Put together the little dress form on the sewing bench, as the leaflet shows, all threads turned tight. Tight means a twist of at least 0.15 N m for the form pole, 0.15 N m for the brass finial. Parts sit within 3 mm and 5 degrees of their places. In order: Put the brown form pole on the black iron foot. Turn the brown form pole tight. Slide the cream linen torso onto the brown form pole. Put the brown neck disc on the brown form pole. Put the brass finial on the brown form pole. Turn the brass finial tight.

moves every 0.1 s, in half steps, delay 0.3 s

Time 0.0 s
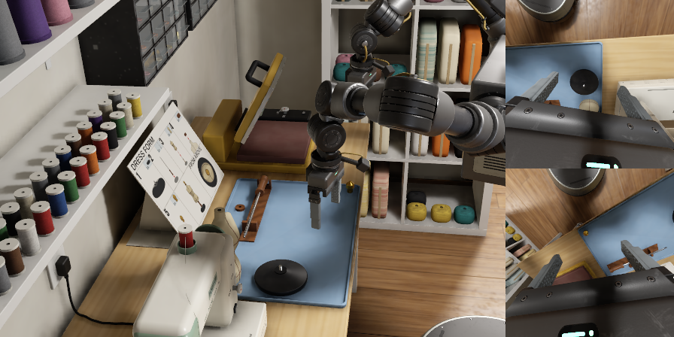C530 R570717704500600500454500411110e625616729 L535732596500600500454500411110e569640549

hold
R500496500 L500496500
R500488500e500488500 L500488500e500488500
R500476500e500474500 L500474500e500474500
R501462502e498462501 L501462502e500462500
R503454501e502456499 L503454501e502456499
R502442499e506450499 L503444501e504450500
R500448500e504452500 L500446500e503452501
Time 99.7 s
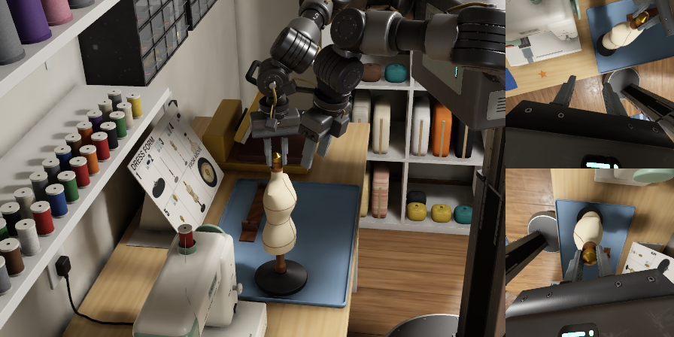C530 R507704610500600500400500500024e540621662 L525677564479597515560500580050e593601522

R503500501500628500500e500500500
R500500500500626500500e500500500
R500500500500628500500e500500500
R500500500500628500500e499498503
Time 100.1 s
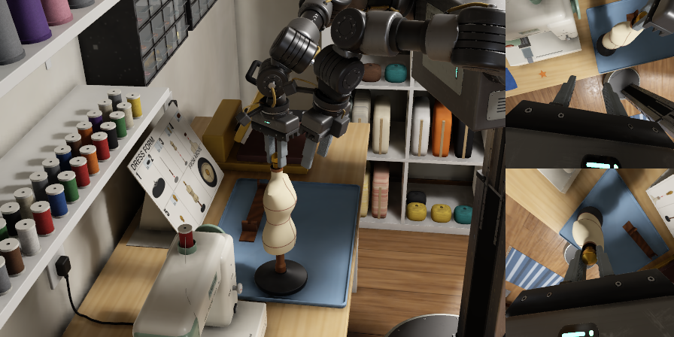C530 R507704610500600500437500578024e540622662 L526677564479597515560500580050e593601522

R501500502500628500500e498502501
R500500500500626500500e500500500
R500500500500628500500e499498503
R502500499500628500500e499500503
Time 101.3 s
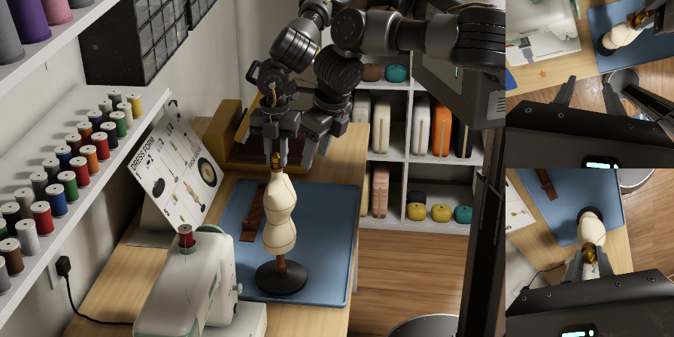C530 R507704610500600500585500448024e540622662 L525677564479597515560500580050e593601522

R501500502500564500500e499506498
R500500500500534500500
hold
hold
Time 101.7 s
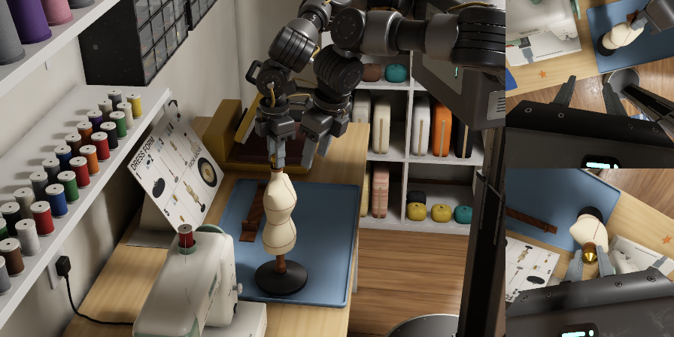C530 R507704610500600500538500408025e540624661 L525677564479597515560500580050e593601522

hold
R500500500500502500526
hold
hold
hold
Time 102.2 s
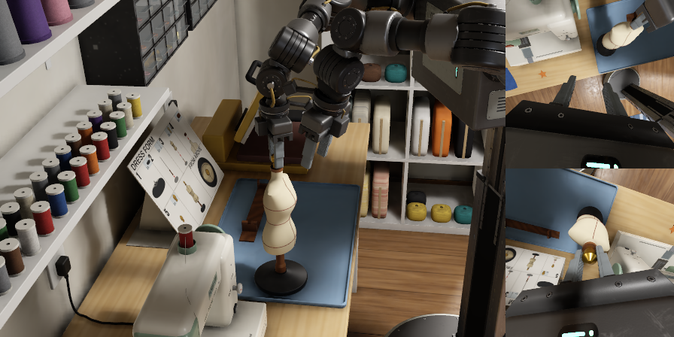C530 R507704610500600500529500404024e540624661 L525677564479597515560500580050e593601522

hold
hold
R501480502
R500446500e513458502
R500416507500488500500e517432508
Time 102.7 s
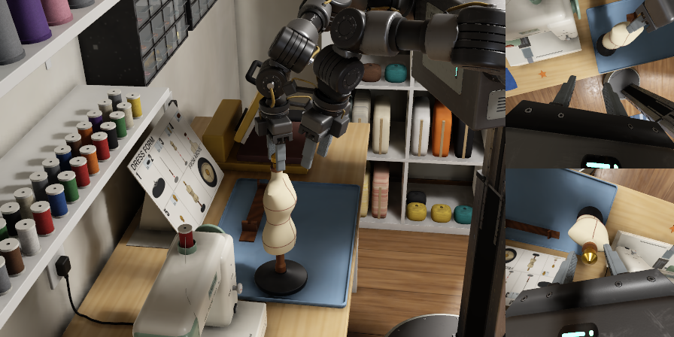C530 R507704610500600500529500404050e540624661 L525677564479597515560500580050e593601522

R502406522500470500500e512420523
R501412544500454500500
R498430569500442500500
R495448592500436500500
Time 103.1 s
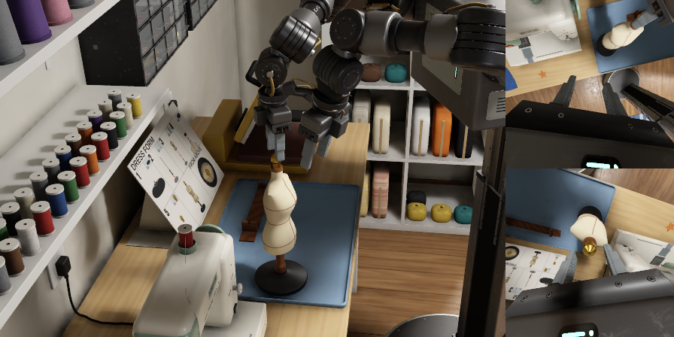C530 R507692610500600500534500406050e542613663 L525677563479597515560500580050e593601522

R495464611500430500500
R497476614501428497500
R498486611501430497500
R498494593502442499500
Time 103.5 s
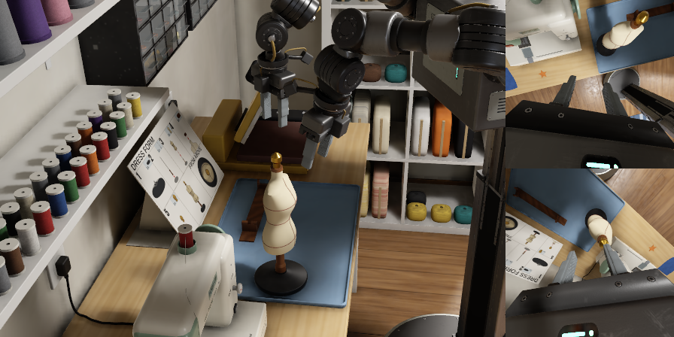C530 R507680622499600500564501423050e539601677 L526677563479597515560500580050e593601522

R496498570500458500500
R497500542500476500500
R499502517
R499502503502498499500
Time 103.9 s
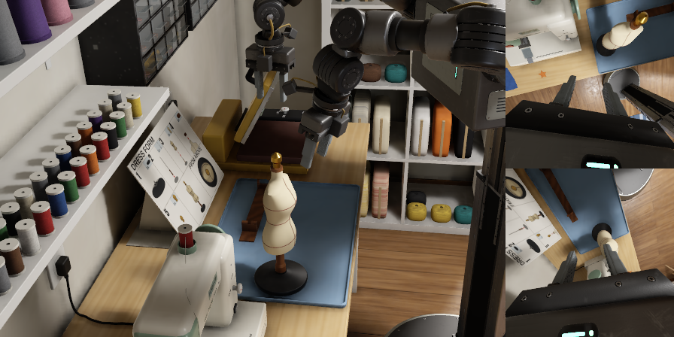C530 R506676644500600500592500462050e534593700 L525676564479597515560500580050e593601522

hold
hold
hold
hold
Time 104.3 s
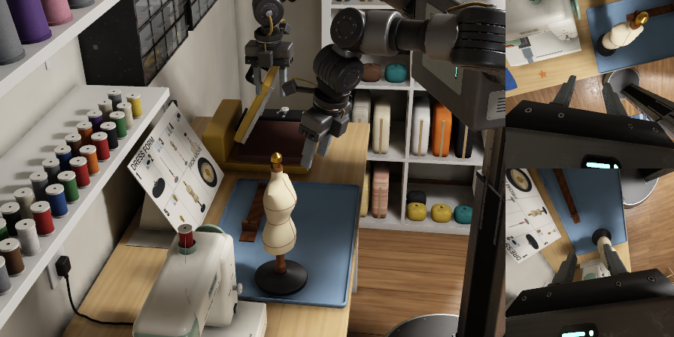C530 R505676650500600500596500472050e534592705 L525677564479597515560500580050e593601522

hold
hold
hold
hold
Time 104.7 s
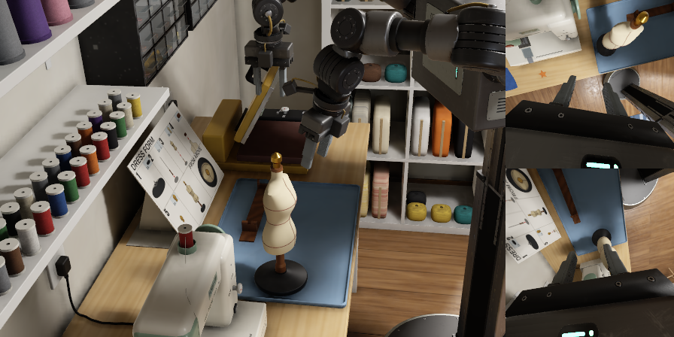C530 R505676650500600500596500472050e534592705 L525676564479597515560500580050e593601522

hold
hold
hold
hold
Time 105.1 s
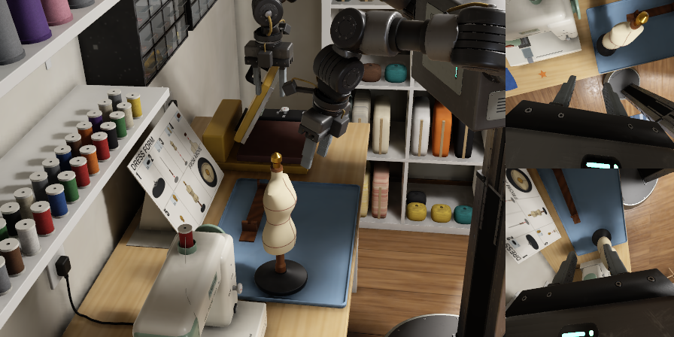C530 R505676650500600500596500472050e534592705 L525677564479597515560500580050e593601522

hold
hold
hold
hold
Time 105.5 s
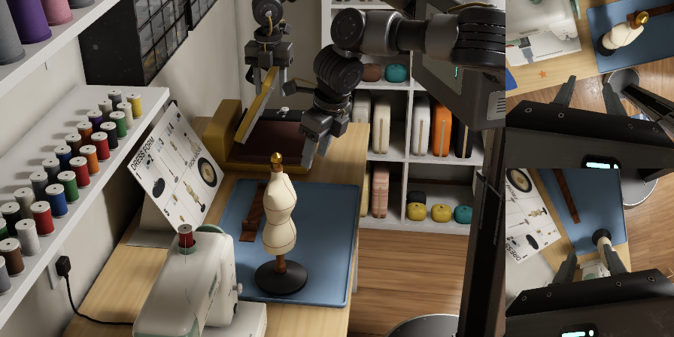C530 R505676650500600500596500472050e534592705 L525677564479597515560500580050e593601522

done
